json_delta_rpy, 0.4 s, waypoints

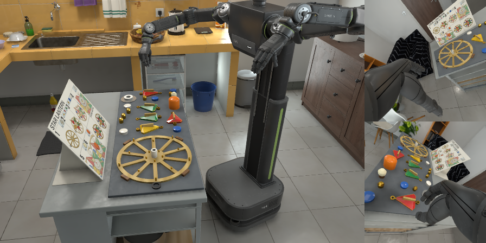R 479 -421 175, -9 7 -99, 71 71 -1, 26, tips 13 20 105, 20 58 106, 5 59 105, -9 34 56, -18 33 50. L 358 430 427, 0 0 -100, -100 0 0, 81, tips 13 10 103, 18 -89 104, 3 -90 105, -11 -90 102, -24 -88 86. Base. Camera 1086 1212 830, -39 -76 -52, -89 45 0

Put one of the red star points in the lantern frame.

{"right": {"position": {"x": 34.8, "y": 68.0, "z": -33.8}, "rotation": {"roll": -1.2, "pitch": -7.7, "yaw": 24.4}, "thumb": {"thumb_x": 0.1, "thumb_y": -0.2, "thumb_z": 0.0}, "index": {"index_x": 0.0, "index_y": 0.2, "index_z": 0.0}, "middle": {"middle_x": 0.0, "middle_y": -0.5, "middle_z": -0.5}, "ring": {"ring_x": -0.1, "ring_y": -0.1, "ring_z": -0.8}, "little": {"little_x": 0.3, "little_y": 0.0, "little_z": -0.5}}, "left": {"position": {"x": -0.6, "y": 0.5, "z": 0.1}, "rotation": {"roll": -0.1, "pitch": -0.1, "yaw": 0.0}, "thumb": {"thumb_x": 0.0, "thumb_y": -0.1, "thumb_z": 0.0}}}
